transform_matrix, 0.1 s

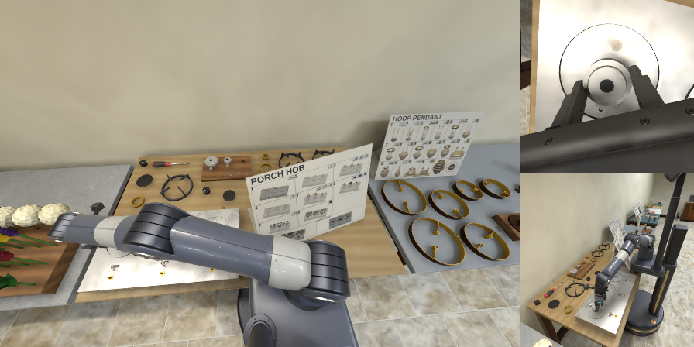R 259 668 91, 18 10 -98, 49 -87 0, 54. Base. Camera 13 150 778, 59 -5 -81, -9 -100 0
matrix: 0.855 0.486 0.183 0.259 0.476 -0.874 0.098 0.668 0.208 0.003 -0.978 0.091; gripper: 0.054
base: 0.000 0.000 0.000

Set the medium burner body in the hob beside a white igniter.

matrix: 0.854 0.486 0.183 0.259 0.476 -0.874 0.097 0.668 0.207 0.004 -0.978 0.080; gripper: 0.045
